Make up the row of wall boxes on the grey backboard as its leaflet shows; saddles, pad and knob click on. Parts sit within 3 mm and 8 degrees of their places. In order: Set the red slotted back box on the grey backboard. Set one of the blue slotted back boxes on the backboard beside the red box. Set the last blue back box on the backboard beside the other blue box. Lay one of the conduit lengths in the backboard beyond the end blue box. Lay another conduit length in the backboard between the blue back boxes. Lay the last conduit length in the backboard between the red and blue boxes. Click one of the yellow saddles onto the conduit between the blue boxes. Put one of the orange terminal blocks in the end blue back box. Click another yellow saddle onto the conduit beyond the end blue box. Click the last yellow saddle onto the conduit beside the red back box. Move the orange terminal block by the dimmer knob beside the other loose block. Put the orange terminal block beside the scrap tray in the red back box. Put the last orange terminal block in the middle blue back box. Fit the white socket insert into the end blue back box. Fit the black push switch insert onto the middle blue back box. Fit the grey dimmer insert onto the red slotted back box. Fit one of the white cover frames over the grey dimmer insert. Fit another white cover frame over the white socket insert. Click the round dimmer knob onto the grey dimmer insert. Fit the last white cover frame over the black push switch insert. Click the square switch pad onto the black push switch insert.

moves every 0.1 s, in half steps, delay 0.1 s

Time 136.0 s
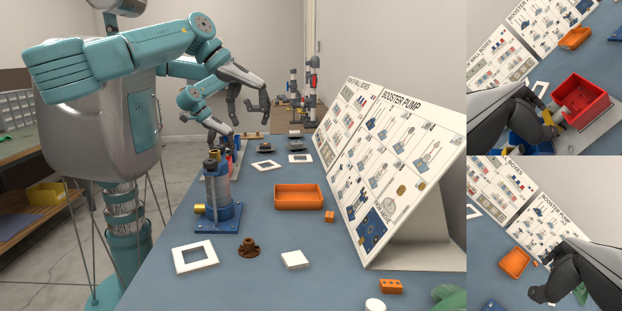C518 R507537425500600500599500487033t515513624i515580625m506544574e431501376 L485582500498600500401498513020t515478624i515430625m506456563e488517570

L500514500
L500512500
L500516500
L502520501
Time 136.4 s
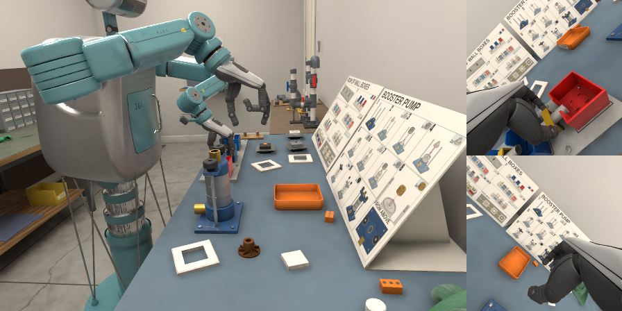C518 R507536425500600500599500487033t515513624i515580625m506544574e431501377 L485583500498600499401498513020t515478624i515430625m506456563e487518570

L500522503
L499524502e499506494
hold
L499524502
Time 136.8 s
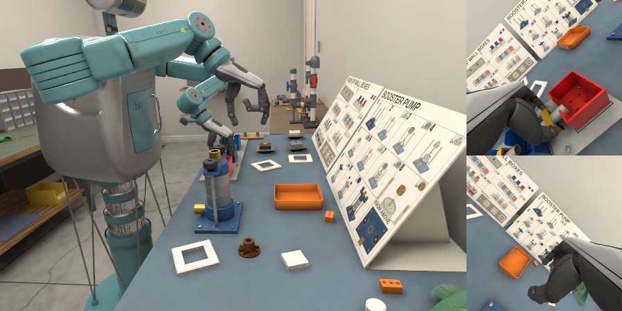C518 R507536425500600500599500487033t515513624i515580625m506544574e431501376 L485583500498600499401498513020t515478624i515430625m506456563e488518570

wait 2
L502516501
L500508503
L500502500
L500496500
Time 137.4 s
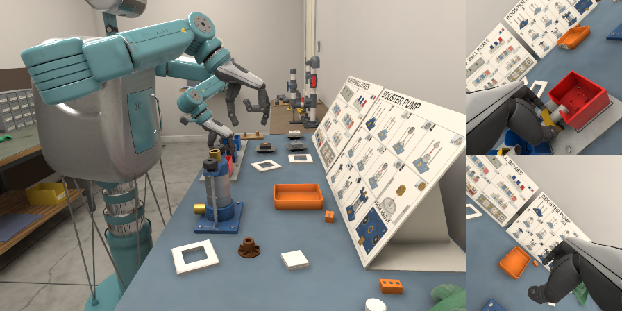C518 R507537425500600500599500487033t515513624i515580625m506544574e431501376 L485583500498600499401498513020t515478624i515430625m506456563e488518570

L500494500
L500494500
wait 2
L500496500t502476493i503523493
L500498500t499500500i500501500
Lt500501500i500499500
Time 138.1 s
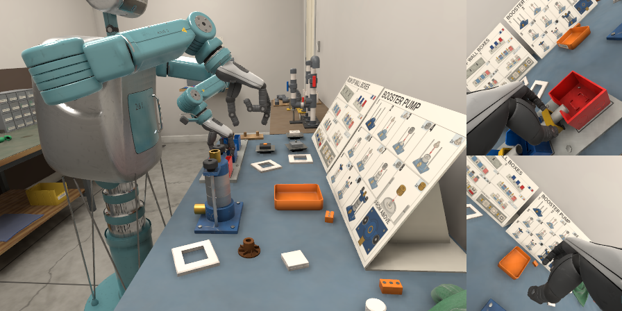C518 R507536425500600500599500487033t515513624i515580625m506544574e431501376 L485583500498600500401498513022t515479624i515429625m506456563e488518570

L500500500t500501500i500499500
Lt500501500i500499500
Lt500502500i500498500
Lt500508499i500491500m500501504
Lt500507500m500501507
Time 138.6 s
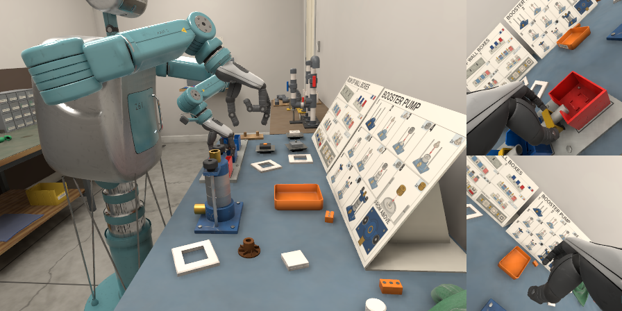C518 R507536425500600500599500487033t515513624i515580625m506544574e431501376 L485582500498600500401498513028t515484624i515425625m506456564e488518570

Lt500503500i500495500m500501507
Li501500500m500500506
Li500502500m500500504
L500492500i500501500m500500503
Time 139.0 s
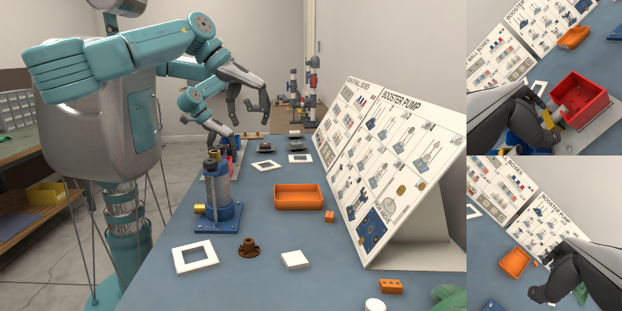C518 R507537425500600500599500487033t515513624i515580625m506544574e431501376 L485583500497600500401498513033t515487624i515420625m506457572e488518570

L500476500
L500456500t500499500
L500440500e506462502
L500434500e506458499
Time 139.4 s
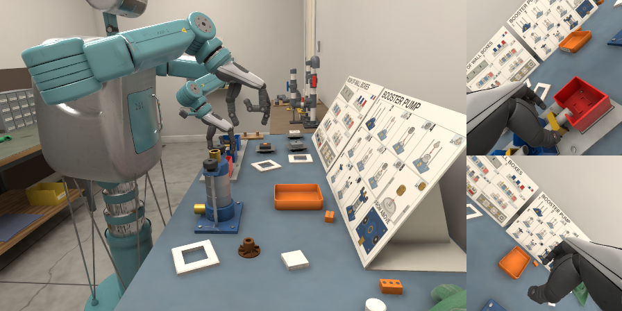C518 R507536425500600500599500487033t515513624i515580625m506544574e431501376 L485574500498600500401498513032t515486624i515421625m506457574e488513571

L500438500e504462501
L500452500
L500466500
L500480500
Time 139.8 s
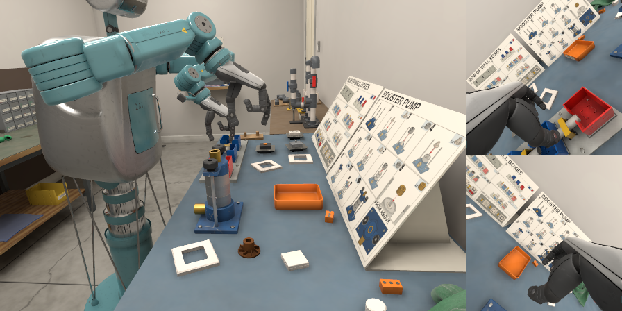C518 R507537425500600500599500487033t515513624i515580625m506544574e431501376 L485564500498600500401498513032t515486624i515421625m506457574e489507571

L500492500
hold
hold
B503498500
B513492500
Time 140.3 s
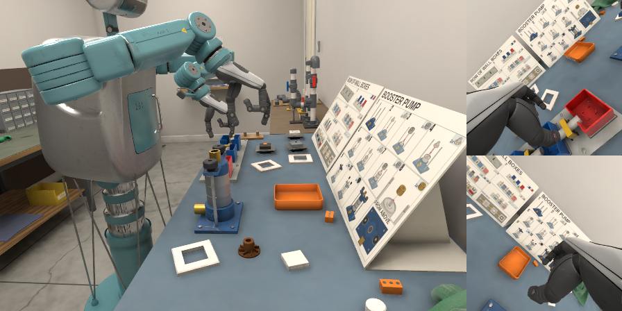C518 R507536425500600500599500487033t515513624i515580625m506544574e432501376 L485562500498600500401498513032t515486624i515421625m506457574e489506571

B526483500
B537476500
L504502495 B544472500
B545471501
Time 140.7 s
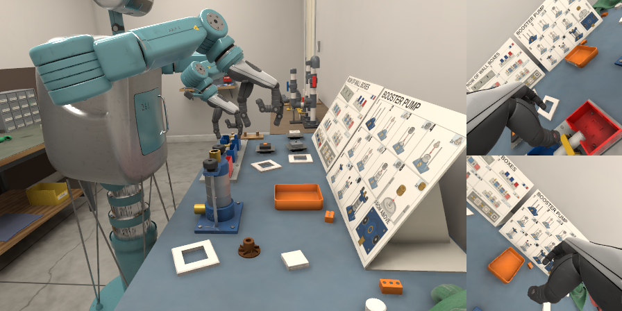C518 R518537415500600500599500487033t515513624i515580625m506544574e445501365 L496563490498600500401498513032t515486624i515421625m506457574e503506559

B541473501
B533478500
B522486500
B509495500
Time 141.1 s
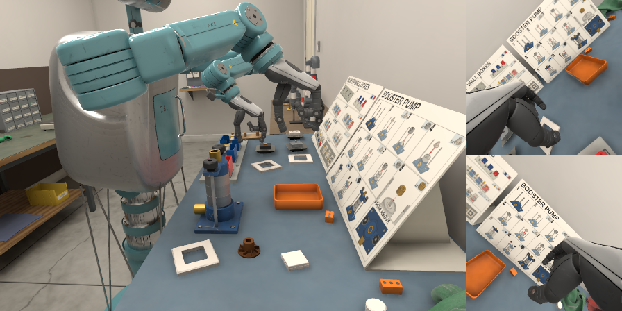C518 R534537402500600500599500487033t515513624i515580625m506544574e459501353 L512563477497600500401497513032t515486624i515420625m506457574e516506548

hold
hold
hold
hold
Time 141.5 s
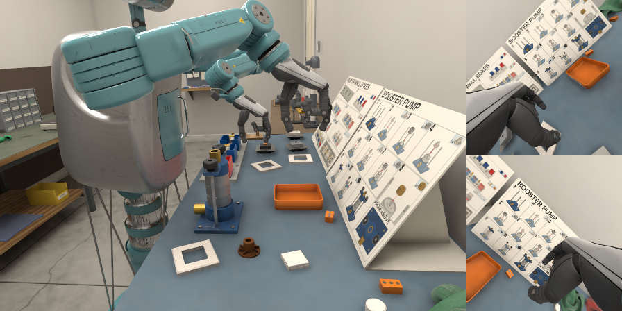C518 R534536402501600500599499487033t515513624i515580625m506544574e459501353 L512562477498600500401498513032t515486624i515421625m506457574e516506548

hold
hold
hold
hold
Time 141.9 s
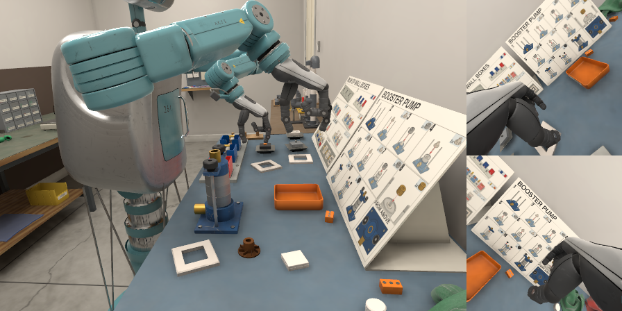C518 R535537402500600500599500487033t515513624i515580625m506544574e459501353 L512563477497600500401498513032t515486624i515421625m506457574e517506548

R498510483t500505500i500495500
R496522463
R495534442
R495542429t500509499i501491499m500500499
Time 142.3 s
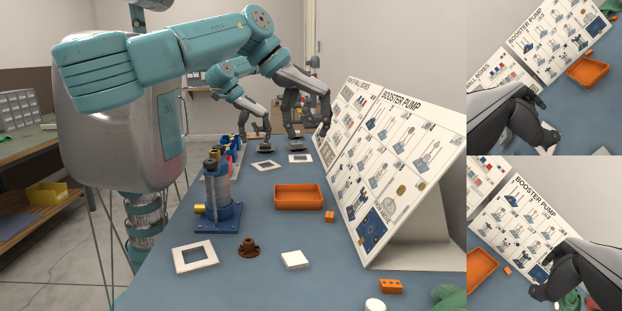C518 R534541395500600500599500487027t515517624i515575625m506544574e454503351 L513563477497600500401498513032t515486624i515421625m506457574e517506548

R495550417500502500500t500500501i500499500m500500501
R497554411t500505500i501494500m500500499
R506558410t500497501i500504501m500500501
R519560413
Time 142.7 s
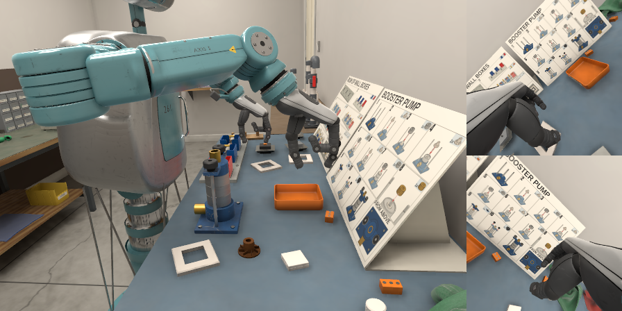C518 R534552377500600500599500486021t515521624i516571625m506543573e444505348 L512562477497600500401498513032t515486624i515421625m506457574e517506548

R535560418500502500500
R549558424
R561558434e547516515
R566556440
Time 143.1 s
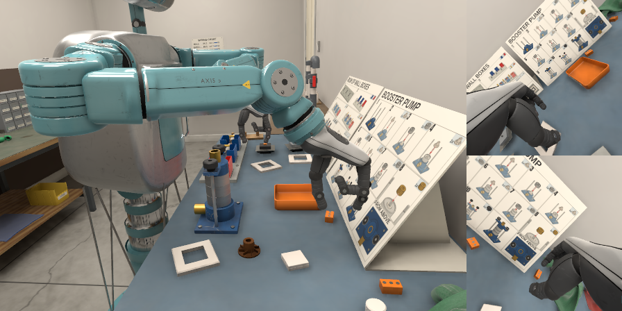C518 R543564361500600501599500486025t515519625i516575626m506543574e448509349 L512562477498600500401498513032t515486624i515421625m506457574e517506548

R568554447
R560556454498502499500
R545558467
R528554481
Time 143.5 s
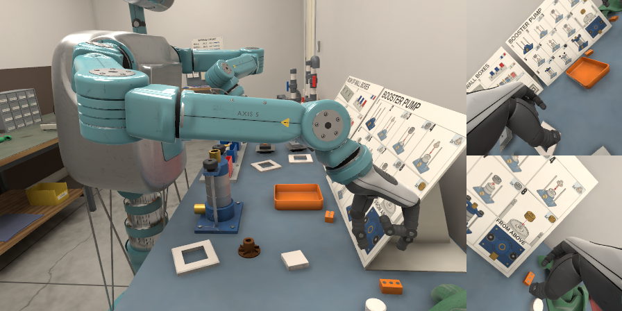C518 R555576351500600500599500485025t515519625i516575626m506543574e460514355 L513563477498600500401498513032t515486624i515421625m506457574e517506548

R515546491
R507534498
R503522500
R502514501
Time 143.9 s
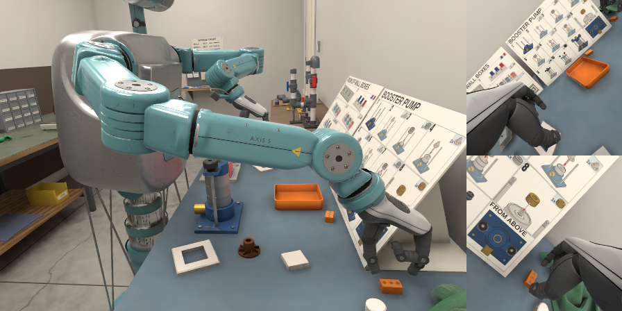C518 R557584349500600500599500485025t515519625i516575626m506543574e463518358 L513563477497600500401498513032t515486624i515421625m506457574e517506548

R500508500
hold
R500500500
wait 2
R499512502
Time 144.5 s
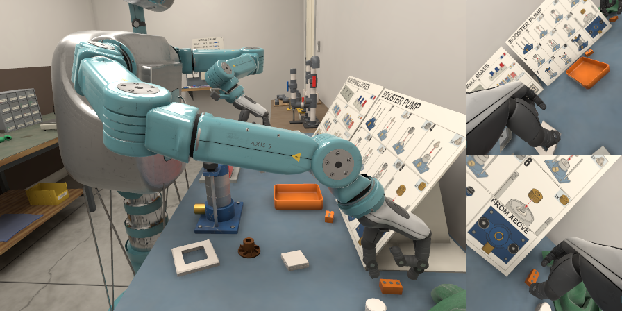C518 R557585349500600500599500485025t515519625i516575626m506543574e464519358 L513563477497600500401498513032t515486624i515421625m506457574e517506548

R499524502
R499528502502502501500
R500522500t500504500i500496500
R500516500t500506500i500494500
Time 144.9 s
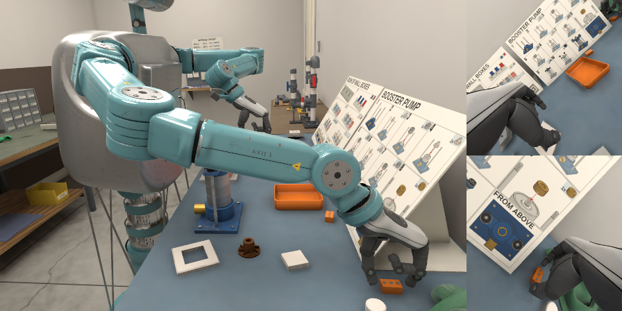C518 R557590350500600501599500484024t515519625i516574626m506543574e464521359 L513563477497600500401498513032t515486624i515421625m506457574e517506548

R502510501t500506500
Rt500506500i500494500
R500502500t500505500i500494500
Rt500505500i500494500
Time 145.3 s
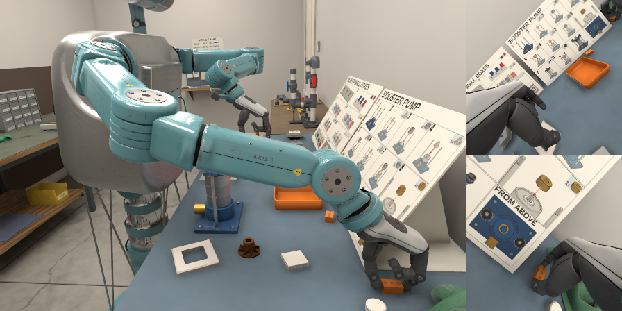C518 R557591350500600501599500484015t515526625i516568626m506543574e465521360 L513563477497600500401498513032t515486624i515421625m506457574e517506548

Rt500503499i500496499
Rt500506498i500492498m500500498
Rt500510497i501489496m500500497
Rt501511497m500500497
Rt501512497i502488497m500500497
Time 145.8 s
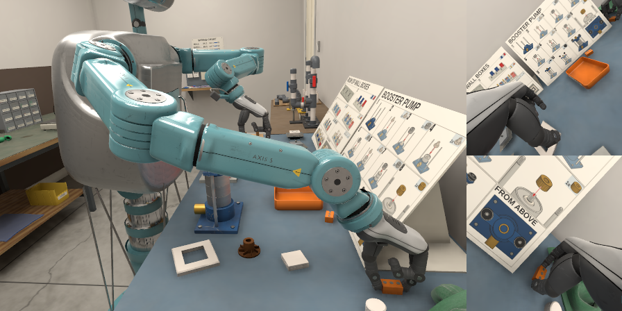C518 R557591350500600501599500484013t515526624i515566625m506544572e465522360 L513563477497600500401498513032t515486624i515421625m506457574e517506548

R500496500m500500497
R500480500500498500500m500500497
R497462500500496500500m500500497
R488446503500492500500e481468479
